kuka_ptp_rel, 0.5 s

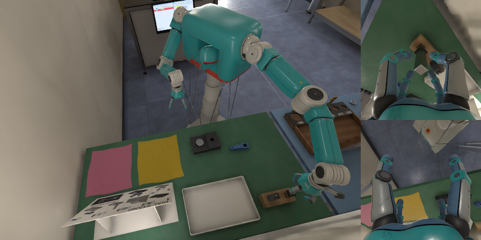R joints 45 0 -49 94 39 -115 -17, 353 23 149, 0 0 -100, 0 100 0, 126, tips 0 -73 123, 72 0 123, 0 72 123, -72 0 123. L joints 19 81 -23 41 88 -81 -159, 299 789 166, 0 0 -100, 48 87 0, 50, tips 0 32 123, 31 0 123, 0 -31 123, -31 0 123. Torso joints 554. Base. Camera 774 631 980, -33 -48 -81, -76 64 -7

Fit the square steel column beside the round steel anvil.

L: PTP_REL {A1 0.78, A2 -2.24, A3 -0.55, A4 -2.45, A5 -1.13, A6 1.42, A7 -1.19}
L: GRIP(34.4)
L: SET_thumb({thumb_x 0.0, thumb_y -5.7, thumb_z 0.0})
L: SET_index({index_x -6.9, index_y 0.0, index_z 0.0})
L: SET_middle({middle_x 0.0, middle_y 5.3, middle_z 0.0})
L: SET_ring({ring_x 6.7, ring_y 0.0, ring_z 0.0})
